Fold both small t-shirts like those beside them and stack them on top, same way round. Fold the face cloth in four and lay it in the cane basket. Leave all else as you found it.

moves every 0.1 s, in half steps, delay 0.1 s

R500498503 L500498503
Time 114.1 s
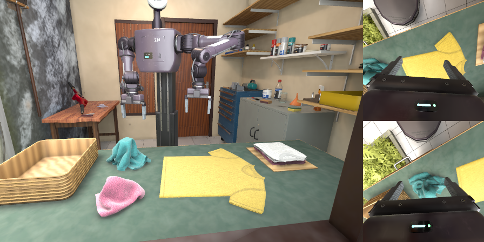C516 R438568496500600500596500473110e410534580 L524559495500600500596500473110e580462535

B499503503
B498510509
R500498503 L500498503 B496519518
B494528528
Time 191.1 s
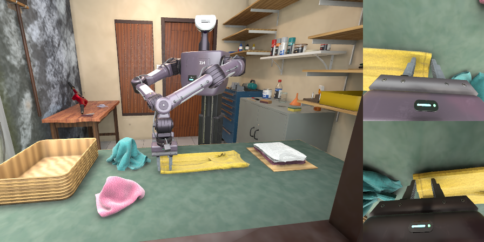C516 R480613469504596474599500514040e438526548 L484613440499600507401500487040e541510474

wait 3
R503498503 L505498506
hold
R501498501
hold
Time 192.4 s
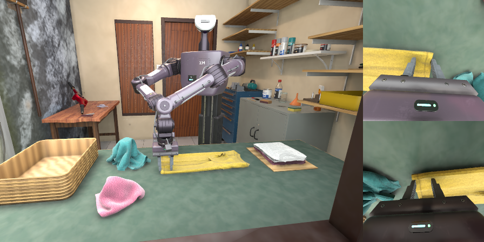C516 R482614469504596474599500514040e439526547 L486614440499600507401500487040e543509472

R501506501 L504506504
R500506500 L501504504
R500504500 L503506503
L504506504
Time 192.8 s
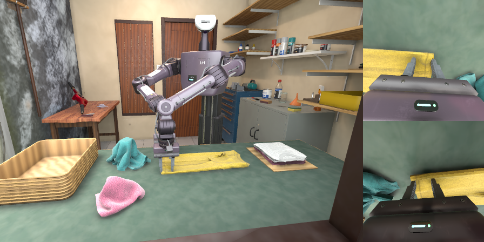C516 R482614469504596474599500514040e439527547 L486615440499600507401500487040e543510472

R500504500
hold
R501504501
hold
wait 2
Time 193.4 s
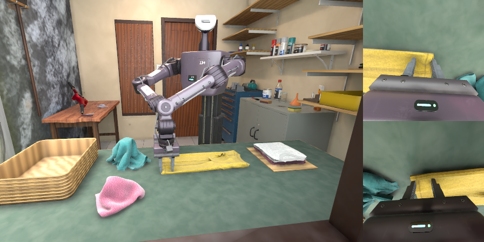C516 R482615469503596474599500514040e439527547 L486615440499600507401500487040e543510473

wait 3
R500504500500500500494 L503506506501500501494
R503504500 L504506504
R506504500500500500490 L507506505500500500490
R507504502 L510506505
R510504502501500499490 L508504506501500501490
R510504502501500499490 L508504506
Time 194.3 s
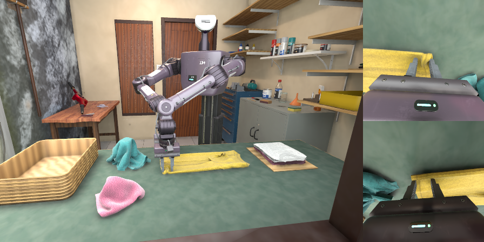C516 R482615469503596474599500513030e440527546 L487615440500600506401501487024e544510472

R508504503500500500490 L507506505500500503495
R510506505499500499490 L508506506
R511506503 L508504506500500500494
R510504505 L510504505
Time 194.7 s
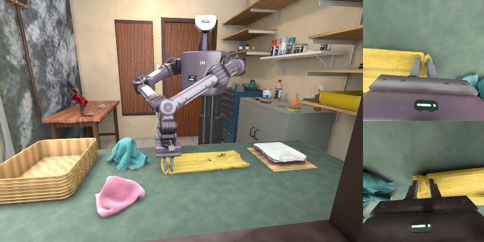C516 R483615469503596473599501513029e440527546 L488615441499600506401500486012e546509470

R510504505501498499490 L508506503501500501496
R508506503501498499490 L510506505
R508504503500500500494 L510506505
R508504503500500500495 L511506503
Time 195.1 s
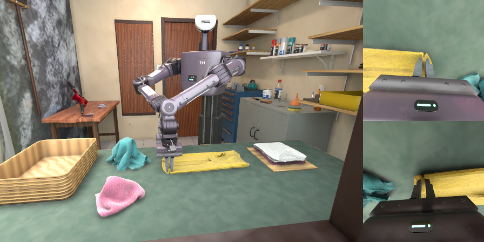C516 R485615469504596474599500514005e441528546 L489615441499600507401499487007e548509469

R508506503 L511506503
hold
hold
R506504503501500499490
